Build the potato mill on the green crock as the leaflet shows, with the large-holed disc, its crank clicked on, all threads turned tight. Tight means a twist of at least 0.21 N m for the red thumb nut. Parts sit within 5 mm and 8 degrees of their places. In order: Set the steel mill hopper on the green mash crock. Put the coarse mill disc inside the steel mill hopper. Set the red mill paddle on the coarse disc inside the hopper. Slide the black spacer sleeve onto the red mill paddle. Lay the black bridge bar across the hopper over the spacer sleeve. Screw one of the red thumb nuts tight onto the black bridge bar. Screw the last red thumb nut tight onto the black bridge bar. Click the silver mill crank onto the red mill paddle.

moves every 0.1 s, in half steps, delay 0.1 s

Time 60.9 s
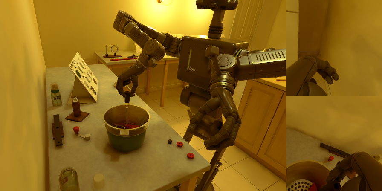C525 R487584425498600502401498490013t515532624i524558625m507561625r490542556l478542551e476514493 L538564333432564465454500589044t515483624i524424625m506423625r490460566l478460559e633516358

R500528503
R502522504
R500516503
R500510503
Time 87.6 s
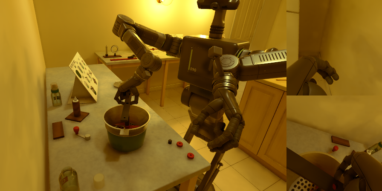C525 R487597426504600497400504502013t517527607i518565608m506545563r490542556l478541551e475518491 L540564332432564465454500589044t515483624i524424625m506423625r490460566l478460559e634516357

R500524503
hold
hold
hold
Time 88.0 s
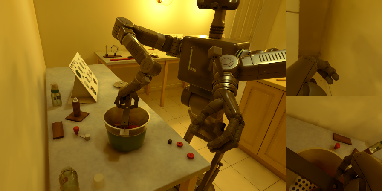C525 R487602426504600498400504502013t517527607i518565608m506545563r490542556l478541551e475521489 L540564332432564465454500589044t515483624i524424625m506423625r490460566l478460559e634516357

hold
hold
R499498502
R498498503
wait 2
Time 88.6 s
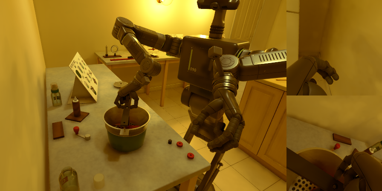C525 R487602426504600498400504502013t517527607i518565608m506545563r490542556l478541551e475521489 L540564332432564465454500589044t515483624i524424625m506423625r490460566l478460559e634516357

hold
R499508504
R499518504
R498524506
R499520504
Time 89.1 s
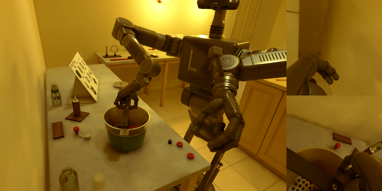C525 R487604426504600498400504502013t517527607i518565608m506545563r490542556l478541551e475522489 L540564332432564465454500589044t515483624i524424625m506423625r490460566l478460559e634516357

R499516504
R500512503
R500506503
R500502503
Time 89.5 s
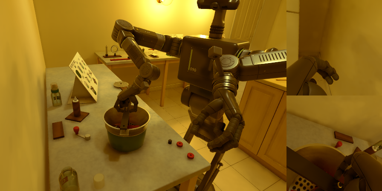C525 R486607426504600498400504502013t517527607i518565608m506545563r490542556l478541551e474524489 L540564332432564465454500589044t515483624i524424625m506423625r490460566l478460559e634516357

Re504496495
hold
hold
hold
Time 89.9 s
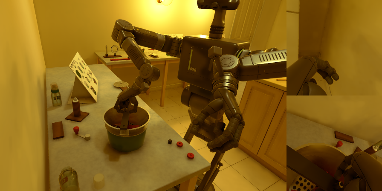C525 R486608426504600498400504502013t517527607i518565608m506545563r490542556l478541551e475524488 L540564332432564465454500589044t515483624i524424625m506423625r490460566l478460559e634516357

R500502503
R500508503
R500512503
R500512503
hold
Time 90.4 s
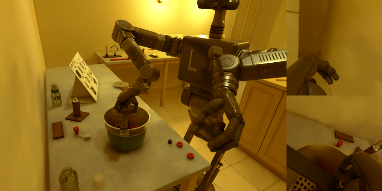C525 R486609426504600497400504502013t517527607i518565608m506545562r490542556l478541551e475524488 L540564332432564465454500589044t515483624i524424625m506423625r490460566l478460559e634516357

hold
R500506503
R500502503
R502502504
hold
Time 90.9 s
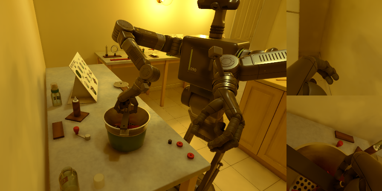C525 R486609426504600497400504502014t517527607i518565608m506545562r490542556l478541551e475525488 L540564332432564465454500589044t515483624i524424625m506423625r490460566l478460559e634516357

R505502504
hold
R502502504
R498500503t501507496r500501499l500501500
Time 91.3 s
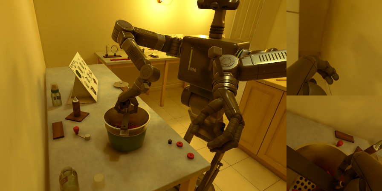C525 R487609426504600498400504502014t517527607i518565608m506545562r490542556l478541551e475525488 L540564332432564465454500589044t515483624i524424625m506423625r490460566l478460559e634516357

R495500504
hold
R495500504
hold
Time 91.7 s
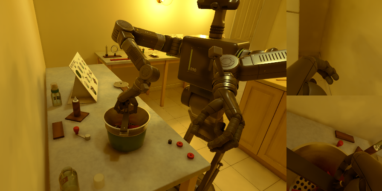C525 R486609426504600498400504502014t518527607i518565608m506545562r490543556l478542551e474525488 L540564332432564465454500589044t515483624i524424625m506423625r490460566l478460559e634516357

R499500502
R500502503
R502504504
R502506504
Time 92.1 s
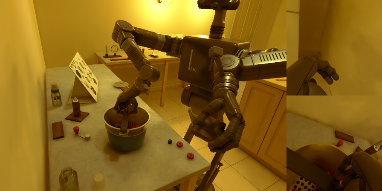C525 R486609426504600498400504502014t518527607i518565608m506545562r490543556l478542551e474525488 L540564332432564465454500589044t515483624i524424625m506423625r490460566l478460559e634516357

hold
hold
hold
R500502503
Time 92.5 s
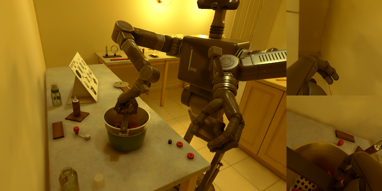C525 R486610426504600498400504502013t518527607i518565608m506545562r490543556l478542551e474525488 L540564332432564465454500589044t515483624i524424625m506423625r490460566l478460559e634516357

R500504503
R500506503
R500504503
hold
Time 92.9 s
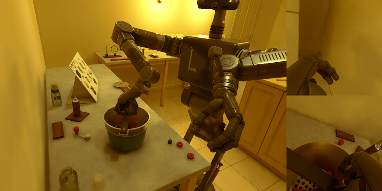C525 R486611426504600498400504502013t518527607i518565608m506545562r490543556l478542551e474526487 L540564332432564465454500589044t515483624i524424625m506423625r490460566l478460559e634516357

R500502503
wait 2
R499500502500502500500t500504498i500496498
Rt500500501i500499500
R500498503t500499500i500501500
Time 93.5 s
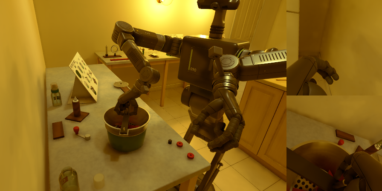C525 R486611426504600498400504502013t518527607i518565608m506545562r490543556l478542551e474526487 L540564332432564465454500589044t515483624i524424625m506423625r490460566l478460559e634516357

R500494503t500498500i500502500
R500470503497500500500t500497500i500503500
R498438503494502501500t500499500i500499500
R493404510483510502500t499495500i499506500m500500501r500500501l500500501
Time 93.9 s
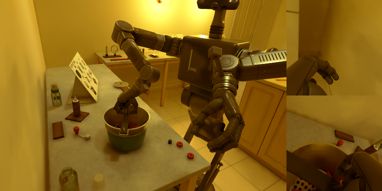C525 R486610426504600497400504503017t518525607i518567608m506545562r490543556l478542551e474525488 L540564332432564465454500589044t515483624i524424625m506423625r490460566l478460559e634516357

R488384513470520503500t498492500i499509500m500499505r500498504l501498503
R480374517461526506500t498494499i499509499m500499506r500499503l501497504e500446577
R473370520457530508500i499504499m500500506r500498506l500499504e503450580
R459372525457530511500m500500506l500500502e504458585
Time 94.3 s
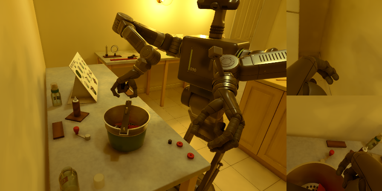C525 R483586428499597476401503515028t516517607i517576608m506544568r490541559l478540554e474516499 L540564332432564465454500589044t515483624i524424625m506423625r490460566l478460559e634516357

R443384530458530513500m500500505r500500504l500500502e503472590
R417414538459530515500m500500504r500500502
R397446545458528516500m500500502r500500502l501500502
R384476548461528519500r500500502
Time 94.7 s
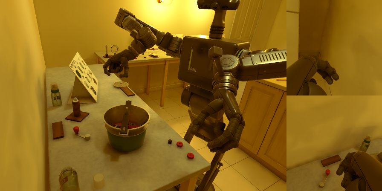C525 R470565432484586452406502535028t516517606i516576607m506544574r490540564l478540557e475510517 L540564332432564465454500589044t515483624i524424625m506423625r490460566l478460559e634516357

R381494549463528520500r500500502l501500502
R391502543466526519500
R412502534472522517500
R449500522483514512500l500499501
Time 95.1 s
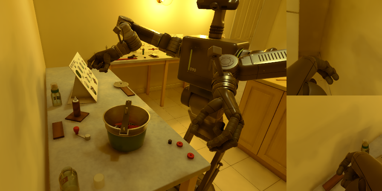C525 R447563441464569437414501550028t516517606i516576607m506544574r490540566l479540559e473519532 L540564333432564465454500589044t515483624i524424625m506423625r490460566l478460559e634516357

R481500508
hold
hold
hold
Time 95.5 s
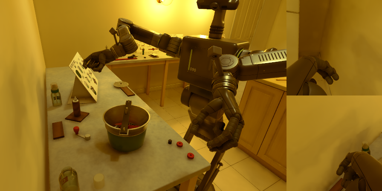C525 R442563442459564435416500554028t516517606i516576607m506544574r490540566l478539560e473522535 L540564332432564464454500589044t515483624i524424625m506423625r490460566l478460559e634516357

hold
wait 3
B500498495
B499491482
B497481464
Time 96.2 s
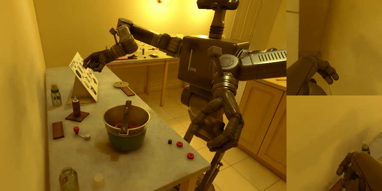C525 R442563443458564436416500554028t516517606i516576607m506544574r490540566l478539560e473522536 L539564333432564465454500589044t515483624i524424625m506423625r490460566l478460559e634516357

B496472447
B495468438
B495467438
B495470445
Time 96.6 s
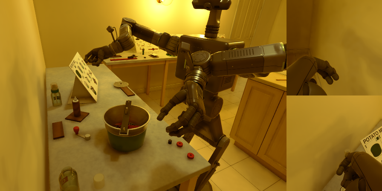C525 R433564471450564442424500565028t516517606i516576607m506544574r490540566l478539560e476523560 L515564349428564474466500594044t515483624i524424625m506423625r490460566l478460559e612515361

B497478459
R510494490 B498489476
hold
hold
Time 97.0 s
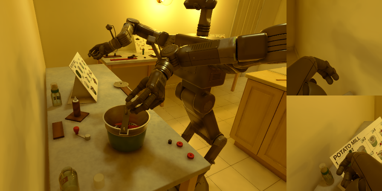C525 R428564500443564448433501574028t516517606i516576607m506544574r490540566l478539560e482522580 L494563369425564483478500598044t515483624i524424625m506423625r490460566l478460559e593516367

hold
hold
hold
hold
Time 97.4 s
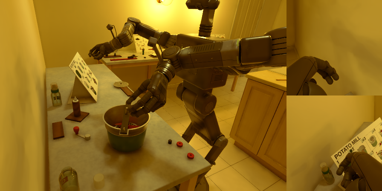C525 R429563497443564449433500574028t516517606i516576607m506544574r490540566l478539560e482522580 L495564366425564483478500598044t515483624i524424625m506423625r490460566l478460559e593516366

hold
hold
hold
L522518517502498491500
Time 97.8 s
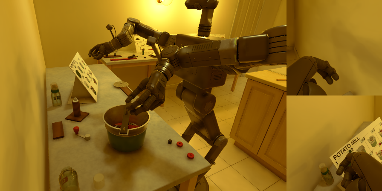C525 R428564499443564448433500574028t516517606i516576607m506544574r490540566l478539560e482522580 L495564367425564483478500598044t515483624i524424625m506423625r490460566l478460559e592516367

L542540537503498482500e495520494
L561562558506496475500
L571570563509494472500
L574576568508494469500
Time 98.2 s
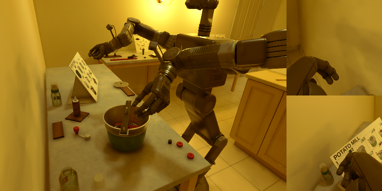C525 R429563498443564448433500574028t516517606i516576607m506544574r490540566l478539560e482522580 L501571373432571484477500597044t515483624i524424625m506423625r490460566l478460559e592518366

L575576566508496469500
L574578568508496469500
L577578567510494467500e448512509
L576580569510494467500e438512513
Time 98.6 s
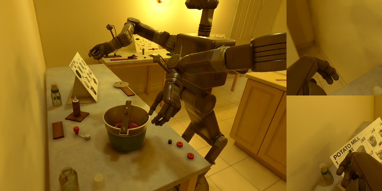C525 R429564498443564448433500574028t516517606i516576607m506544574r490540566l478539560e482522580 L516587386448584486473500596044t515483624i524424625m506423625r490460566l478460559e585521366

L575578566510494467500e433512520
L574578565510494467500e428522519
L575578566511494468500e429538522
L575578566511496468500e431550519
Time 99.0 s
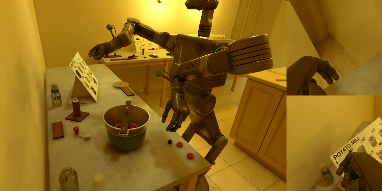C525 R429564498443564448433500574028t516517606i516576607m506544574r490540566l478539560e482523580 L532603399468594490469500595044t515483624i524424625m506423625r490460566l478460559e572524369

L575582566511496468500
L569578561510494470500
L562580554510494473500
L547576540508496479500
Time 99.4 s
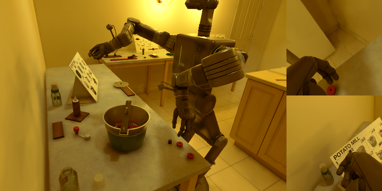C525 R429563499443564448433500574028t516517606i516576607m506544574r490540566l478539560e482522580 L547619412489599495466501594044t515483624i524424625m506423625r490460566l478460559e558536374

L531566526508498486500
L516542512
hold
hold
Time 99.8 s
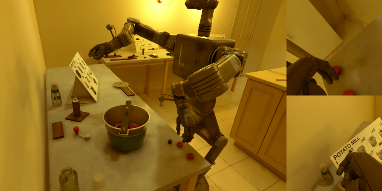C525 R428564499443564448433500574028t516517606i516576607m506544574r490540566l478539560e482522580 L554632418500600500464500593044t515483624i524424625m506423625r490460566l478460559e553548377

hold
hold
L495522504
L488546506t500498500i500502500m500503500
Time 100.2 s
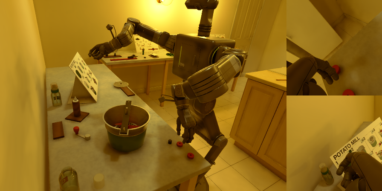C525 R429564499443564448433500574028t516517606i516576607m506544574r490540566l478539560e482522580 L554632418500600500464500593044t515483624i524424625m506423625r490460566l478460559e553548377

L490554507t500497500i500501500m500502500
L495542504t501491499i500504500m500504499r500500497l501500498
L502522501t500496500m500504500r499500500l501500501
L503506500500500500500t500497500i500504500m500504500r500500501
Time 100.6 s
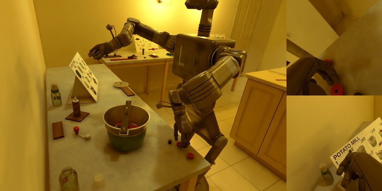C525 R428564499443564448433500574028t516517606i516576607m506544574r490540566l478539560e482522580 L552642419500600500464500593036t516477624i524427625m506427625r490460565l479460558e551554380

Lt499499501i500504501m500504501
Lt500498500m500504500
Lt500497500i500505500m500505500
Lt500496500i500507500m500505500
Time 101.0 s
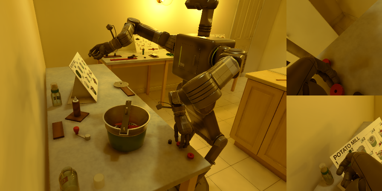C525 R429564499443564448433500574028t516517606i516576607m506544574r490540566l478539560e482522580 L552642420500600500464500593029t515475624i524431626m506432625r490460566l479461560e551555380

Lm500505500
Lt500502500i500506500m500500499
Lt500497499i500503499m500502499
L503498500t501487497i499505498m500505498r500500498l500500498
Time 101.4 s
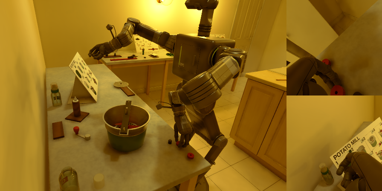C525 R429564499443564448433500574028t516517606i516576607m506544574r490540566l478539560e482522580 L552642420500600500464500593025t515476624i524438626m506435625r490460567l479461560e551555380

L503488500t502479494i499507497m500509497r500500497
L503472500t501484496i499506498m500507498l501500497e500478497
L501452498m499508497r500500497e501462496
L501444498t501487497r500500497l501500498
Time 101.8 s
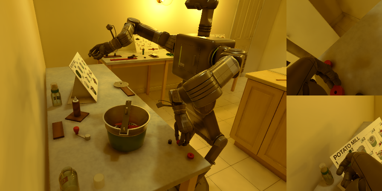C525 R429564499443564448433500574028t516517606i516576607m506544574r490540566l478539560e482522580 L552639420500600500464500593021t515472624i524438625m507435625r490460564l479460557e551553380

L503458500r500500497l500500498
Lt501486496m500508497r500500497l500500498
L503496500
Lt501485496i499507498r500500497l500500498
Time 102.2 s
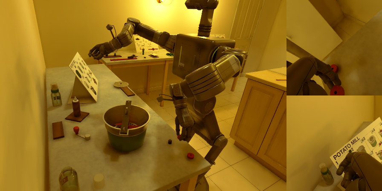C525 R429564499443564448433500574028t516517606i516576607m506544574r490540566l478539560e482522580 L552632420500600500464500593021t515472624i524438625m506436625r490460560l479460555e552547378

Lm500509497l500499498
L500486500500494500500t502484496l500499498
L499460502500484500500r499499498l500499498
L495434504500470500500t502483495
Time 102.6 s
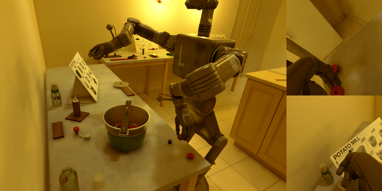C525 R429564499443564448433500574028t516517606i516576607m506544574r490540566l478539560e482522580 L552630419500600500462500592020t515472624i524438625m506436625r491460558l479459552e552547378

L490416507500456500500t501483495i499508497m500510496r500499499l500499499
L487410508500444500500t501481494i498509497r500498499e519442492
L486404509500438500500t501480494m499511495e518418496
L484402511500438500500e521418498
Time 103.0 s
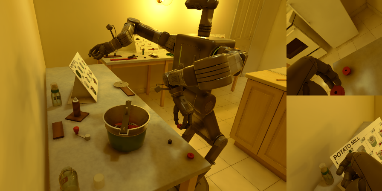C525 R429564499443564448433500574028t516517606i516576607m506544574r490540566l478539560e482522580 L549614421500600500435500576020t515472624i524438625m507436625r490458556l478458551e555538376

L483398512500438500500t502480494e527428498
L484402511501438498500e534444495
L486402509501436498500
L483402510500436500500
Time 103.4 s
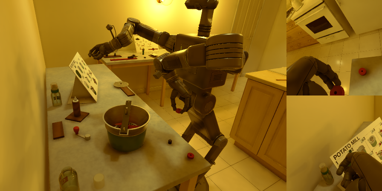C525 R428564499443564448433500574028t516517606i516576607m506544574r490540566l478539560e482522580 L546595423500600500410500543020t515472624i523438625m506436625r490458556l478458551e560523376

L478402513500436500500
L470406517500436500500
L460412523501438498500
L449426532500438500500e496462519
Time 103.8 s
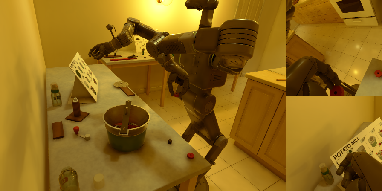C525 R429563498443564448433500574028t516517606i516576607m506544574r490540566l478539560e482523580 L542578426500600500400500506020t515472624i523438625m506436625r490458556l478458551e566515376

L436440539500436500500e482466527
L425456544500436500500
L420472547500438500500
L419486549500438503500
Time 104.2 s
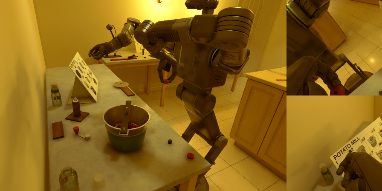C525 R429564499443564448433500574028t516517606i516576607m506544574r490540566l478539560e482522580 L527565434501600500409501459020t515472624i523438625m506436625r490458556l478458551e563509380

L419496549500438503500
L419504549502438501500
L417510551502438501500
L419520549500436503500
